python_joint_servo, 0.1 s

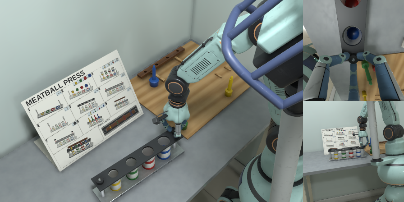R joints -11 6 130 -3 34 63, 323 68 116, 0 1 -100, 64 -76 -1, 21, tips 0 -19 145, 16 8 145, -16 9 146. Torso joints 239. Base. Camera -61 787 1128, 39 -57 -73, -83 -56 0
arm.servo_j([-0.194, 0.110, 2.274, -0.046, 0.597, 1.099])
arm.gripper.move(0.021)
arm.move_thumb(0.000, -0.019, 0.145)
arm.move_index(0.016, 0.008, 0.145)
arm.move_middle(-0.016, 0.009, 0.146)
torso.move(0.239)
base.move(0.000, 0.000, 0.000)

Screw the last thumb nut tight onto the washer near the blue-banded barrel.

arm.servo_j([-0.194, 0.107, 2.273, -0.045, 0.599, 1.142])
arm.gripper.move(0.006)
arm.move_thumb(0.000, -0.005, 0.138)
arm.move_index(-0.007, 0.005, 0.133)
arm.move_middle(0.000, -0.011, 0.132)
